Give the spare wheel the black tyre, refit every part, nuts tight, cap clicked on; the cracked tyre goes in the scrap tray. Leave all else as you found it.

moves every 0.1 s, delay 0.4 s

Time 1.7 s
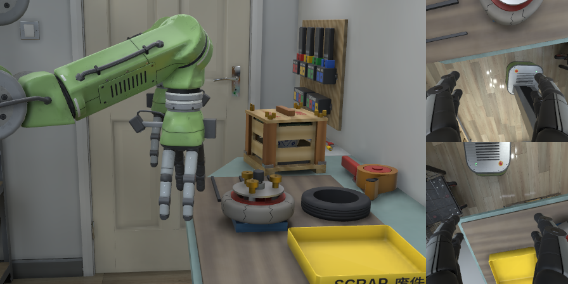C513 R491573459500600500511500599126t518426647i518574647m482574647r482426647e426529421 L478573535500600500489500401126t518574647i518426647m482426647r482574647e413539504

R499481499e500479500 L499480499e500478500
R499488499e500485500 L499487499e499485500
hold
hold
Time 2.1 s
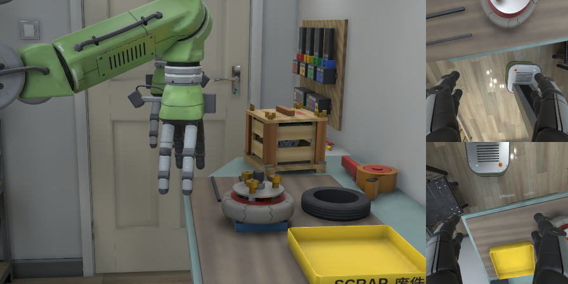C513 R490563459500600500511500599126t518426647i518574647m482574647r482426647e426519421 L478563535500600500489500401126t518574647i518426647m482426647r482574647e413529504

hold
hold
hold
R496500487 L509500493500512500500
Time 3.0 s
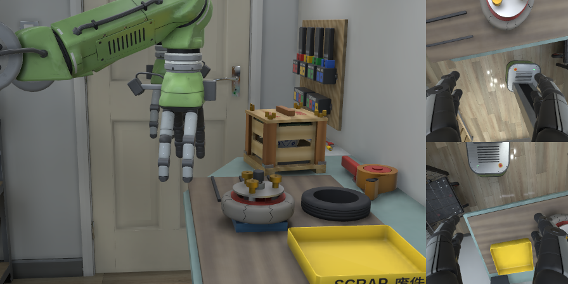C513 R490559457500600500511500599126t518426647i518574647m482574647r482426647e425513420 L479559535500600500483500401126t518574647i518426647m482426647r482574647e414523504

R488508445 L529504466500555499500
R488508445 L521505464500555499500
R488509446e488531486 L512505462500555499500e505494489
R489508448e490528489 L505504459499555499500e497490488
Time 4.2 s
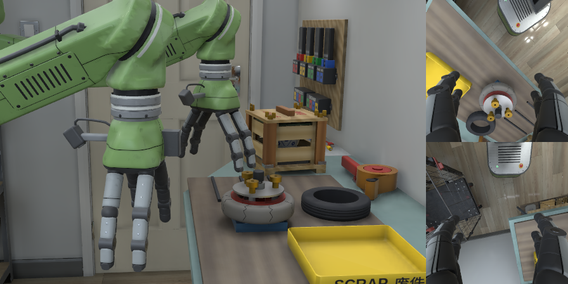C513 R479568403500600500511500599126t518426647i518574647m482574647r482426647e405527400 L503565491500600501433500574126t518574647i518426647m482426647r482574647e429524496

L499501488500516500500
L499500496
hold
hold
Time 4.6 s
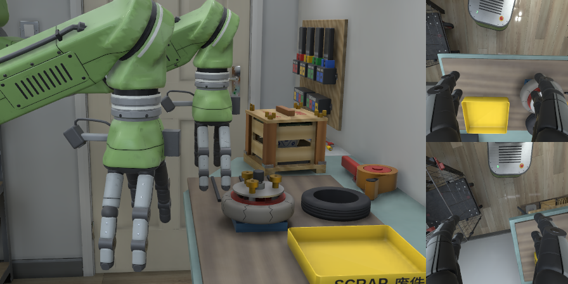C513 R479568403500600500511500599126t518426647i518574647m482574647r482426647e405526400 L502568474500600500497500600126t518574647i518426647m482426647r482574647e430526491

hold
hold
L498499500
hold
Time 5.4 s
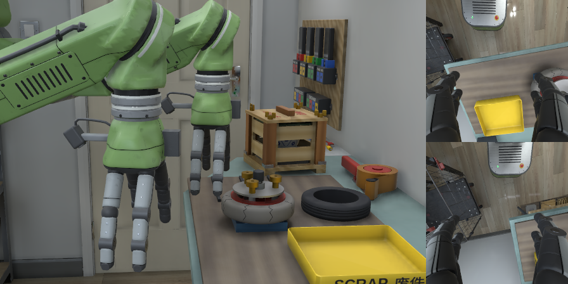C513 R479568403500600500511500599126t518426647i518574647m482574647r482426647e405526400 L502568471500600500511500599126t518574647i518426647m482426647r482574647e430527490

B501503501
B505511506
B510522512
B516534518
B520545523
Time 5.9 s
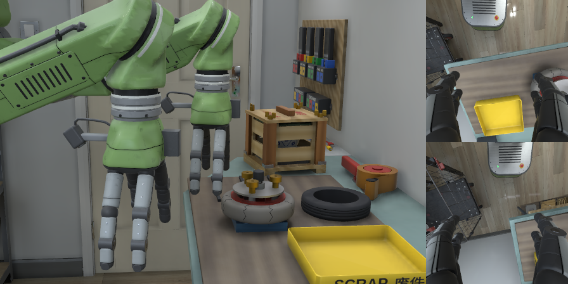C513 R479568403500600500511500599126t518426647i518574647m482574647r482426647e405526400 L502568471500600500511500599126t518574647i518426647m482426647r482574647e430527490

B524553527
B526558530
B527561531
B527561531
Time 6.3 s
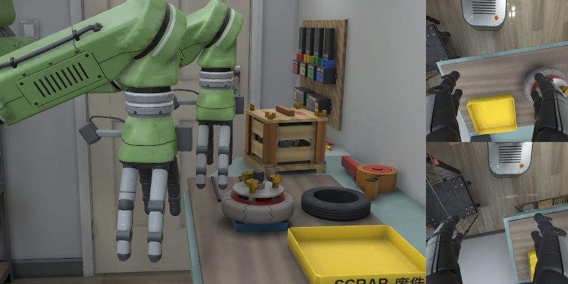C513 R484568412500600500508500600126t518426647i518574647m482574647r482426647e411526409 L505567481500600501508499600126t518574647i518426647m482426647r482574647e434527499

B525559530
B523553528
B520546524
B517536519
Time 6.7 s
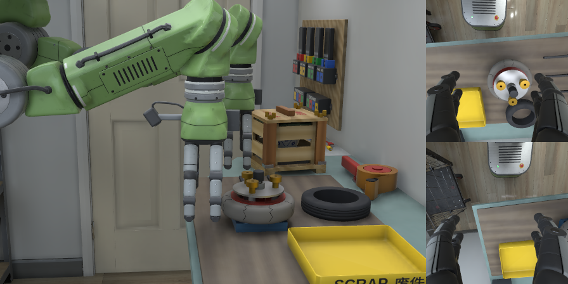C513 R501568446500600499500501600126t518426647i518574647m482574647r482426647e427526434 L516568516500600500500500600126t518574647i518426647m482426647r482574647e442527526

B512526513
B506513507
hold
hold
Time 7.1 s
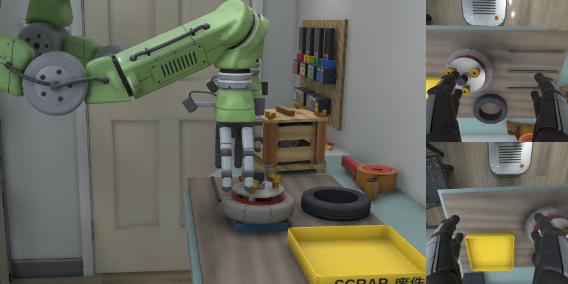C513 R513568478500600499492501600126t518426647i518574647m482574647r482426647e440526460 L522568549500600500492500600126t518574647i518426647m482426647r482574647e447527553

hold
hold
hold
hold
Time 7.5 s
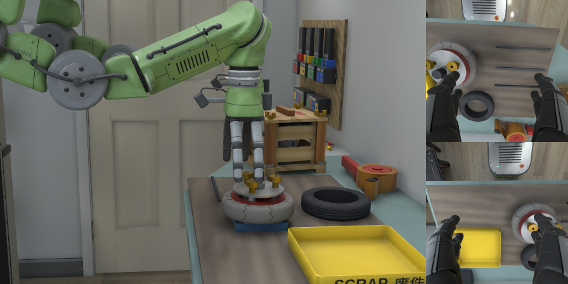C513 R516568488500600499489501599126t518426647i518574647m482574647r482426647e444526468 L523568559500600500489500599126t518574647i518426647m482426647r482574647e449526561

hold
hold
hold
hold
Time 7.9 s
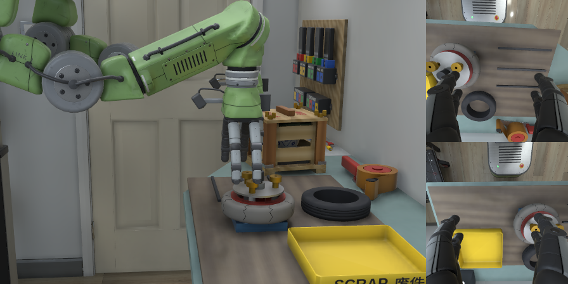C513 R516568486500600500489500599126t518426647i518574647m482574647r482426647e444526468 L523568557500600501489499599126t518574647i518426647m482426647r482574647e449527561

R503500509500500499500t500503500i500497500m500497500r500503500 L488501496500500499500t500499500i500501500m500501500r500499500
R508501521500500498500t500509500i500491500m500491500r500509500 L475504493500500497500t500493502i500510503m500510503r500490503
R513501534500500496500t500512500i500488500m500488500r500512500 L461507490501500495500t500498500i500502500m500502500r500498500
R515501541501500495500t500510500i500489500m500489500r500511500 L453508486501500493500t500492502i500512503m500512503r500488503
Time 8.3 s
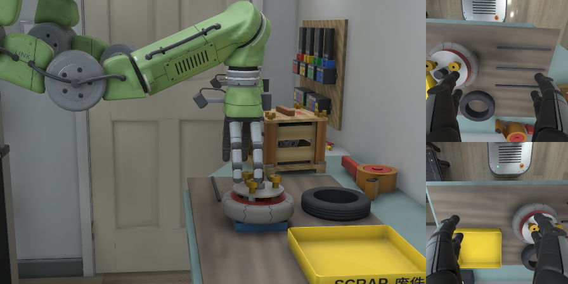C513 R516568487500600499489501599126t518426647i518574647m482574647r482426647e444526468 L523568558500600500489500599126t518574647i518426647m482426647r482574647e449527561

R517501546501500494500t500507500i500489500m500489500r500511500 L456511477501501487500t500502499i500497499m500497499r500504499
R518501546501500494500t500505500i500489500m500489500r500511500 L465513469502501479500t500503499
R518502545501500494500t500505500i500489500m500489500r500511500 L483513465503500472500r500506498
R517503542501501495500t500506500i500489500m500489500r500511500 L499512464503500468500
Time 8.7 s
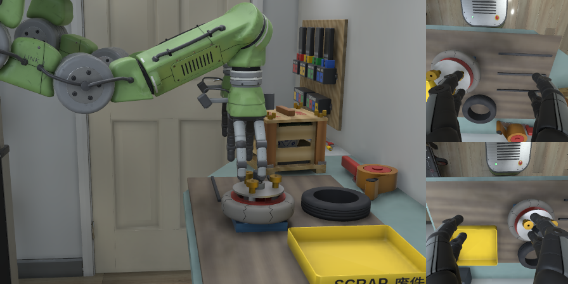C513 R519568494502600499489501599114t518435647i518565647m482565647r482435647e448528470 L514570555504600501489499599122t518570648i518431648m482431648r482569648e438530561

R513504532501501496500t500508500i500489500m500489500r500511500 L508512464503500467500
R508505520502500497500t500508500i500489500m500489500r500511500 L510513464503500466500i500499499m500499499
R504504508t500509500i500496500m500496500r500504500 L509513464503501466500
Rt500509500i500496500m500496500r500504500 L508512464503501468500
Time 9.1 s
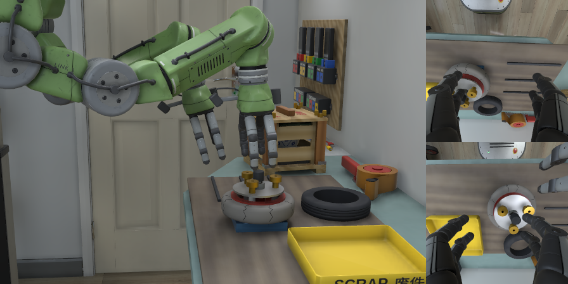C513 R527569513510600500489501599091t518444647i518551647m482551647r482449647e456530478 L501575544531595504490499599126t518571647i518430647m482430647r482571647e413540564

R499500499t500509500 L506510470502501474500
Rt500503499i500489498m500489498r500511498 L504507478501501481500
Rt500519496i500468491m500468491r500532491 L502504488501501490500
Rt500505499i500494499m500494499r500506499 L501502495500500496500
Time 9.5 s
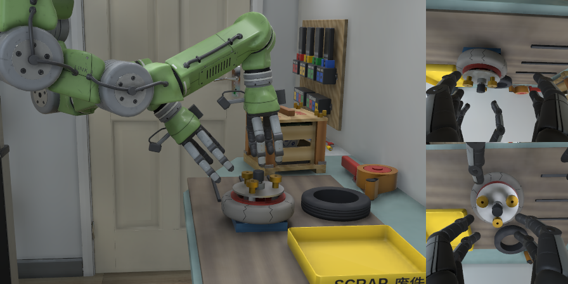C513 R531571523513599501490501599070t518454647i518540647m482540647r482460647e460531483 L506579530571570509489499599126t518572647i518429647m482429647r482572647e405547575

Rt500498501i500511502m500511502r500489502
hold
L499499500
hold
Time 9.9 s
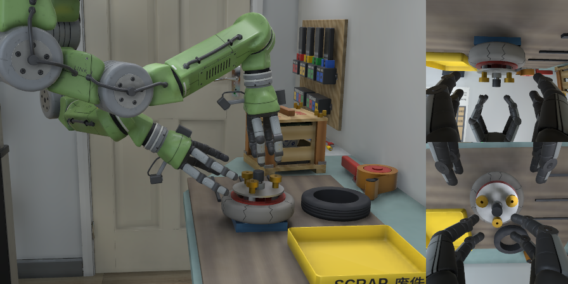C513 R531571523514599501490500599045t518465646i518526645m482526645r482474645e460532483 L508582521587548509490499600126t518572647i518428646m482428646r482572647e408550577

R499499499
hold
hold
hold
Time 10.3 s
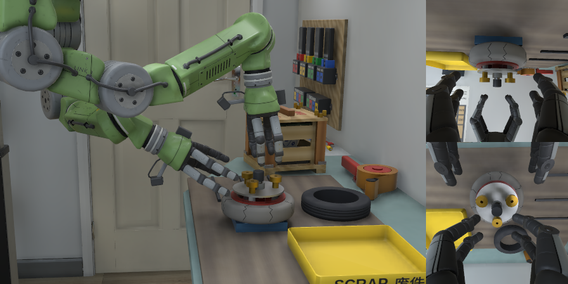C513 R531571523514599501490500599056t518464647i518536647m482536647r482464647e460532483 L509582521588547509490500599126t518572647i518428646m482428646r482572647e408550577

R498499500
hold
R498499499
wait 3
R500505500t500505500i500495500m500495500r500505500 L511502501
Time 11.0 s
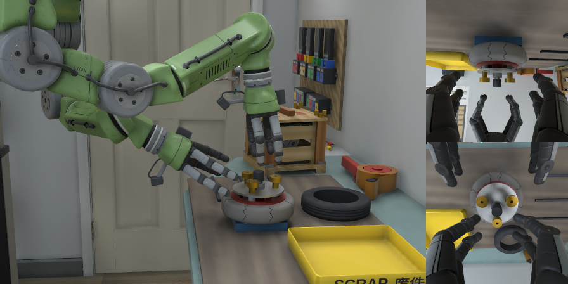C513 R531571523514599501490500599057t518463647i518537647m482537647r482463647e460532483 L509582521588547509490500599126t518572647i518428646m482428646r482572647e408550577

R500510500 L524504502
R501512500t500505500i500495500m500495500r500505500 L538506504
R501511499t500506500i500495500m500495500r500505500 L543508504
R500509499t500506500i500495500m500495500r500505500 L534512503
R499509499t500506500i500495500m500495500r500505500 L519516502
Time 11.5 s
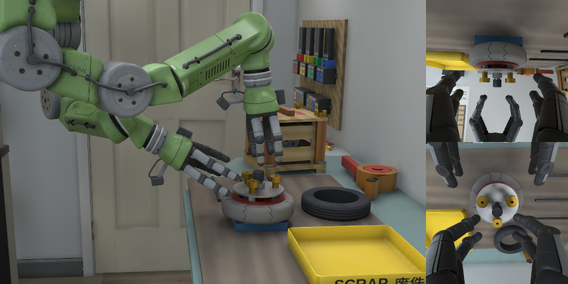C513 R531572523514599501490500599056t518464647i518536647m482536647r482464647e460532483 L510582521588547509490500599126t518572647i518428646m482428646r482572647e408550576

R498507500t500506500i500495500m500495500r500505500 L507516501
R498507500t500506500i500495500m500495500r500505500 L501512500
R498506500t500506500i500495500m500495500r500505500 L498509500
R500505500t500506500i500495500m500495500r500505500
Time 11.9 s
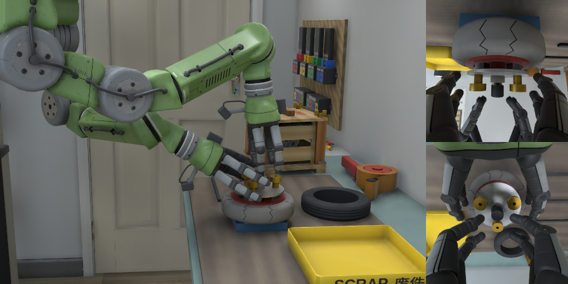C513 R532577523514599501490500599041t518472647i518530647m482530647r482470647e460534483 L526586522588547509490500599126t518572647i518428646m482428646r482572647e413552567

Rt500506500i500495500m500495500r500505500
R501501499t500506500i500495500m500495500r500505500 Lt503498501
Rt500500499i500495500m500495500r500505500 Li500500501
Ri500499500m500495500r500505500 Lt504497501i500499501
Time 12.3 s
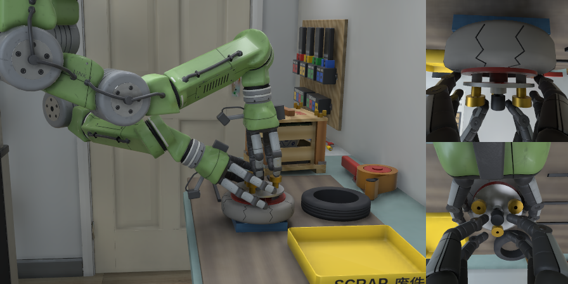C513 R531580523514599501490500599028t518480647i518524647m482524647r482476647e459535483 L528589522588546509490500599126t517573646i518428646m482428646r482572647e415553566

Rm500495500r500505500
Rm500495500r500505500 Lt504497501
Rm500495500r500505500 Lt504497501
Rt500499500m500495500r500505500 Lt505497501
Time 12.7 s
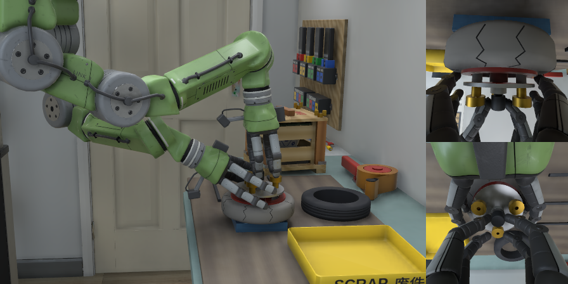C513 R531580523514599501490500599020t518484647i518520647m482518647r482482647e459536482 L528589522588546509490500599126t516574646i518428646m482428646r482572647e415553566

Rm500495500r500505500 Li500500499
Rm500495500r500505500
Ri500498499
Rt500519492i500472487m500475485r500525485 Lt504496501
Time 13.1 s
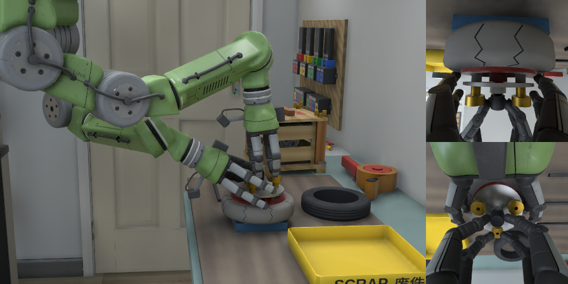C513 R531580523514599501490500599021t518482646i518520647m482512647r482488647e459536482 L528589523588546509490500599126t517573646i518428647m482428646r482572647e414553566

Rt500536479i500451465m500456461r500544461
Rt500543466i500443444m500449439r500551439 Lt505496501
R501497499t500542467i500444446m500450442r500550442
R501493500i500443446m500449443r500550443 L498510500
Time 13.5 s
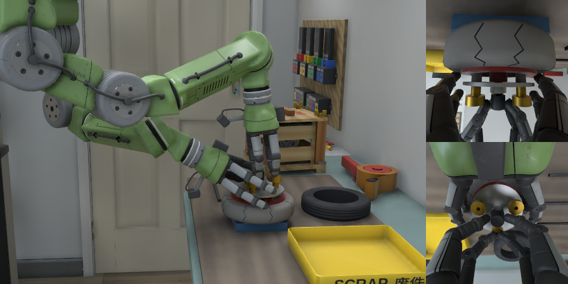C513 R531580523514599501490500599022t518481646i518520647m482507647r482493647e459536482 L528589523588546509490499599126t518573646i518428646m482428646r482572647e415553566

R501488500 L498511500t504495501
R501483500i500443445 L498513501
R499487499t500540469 L498514501
R500487499 L498515501t505494502i500500501
R501487500
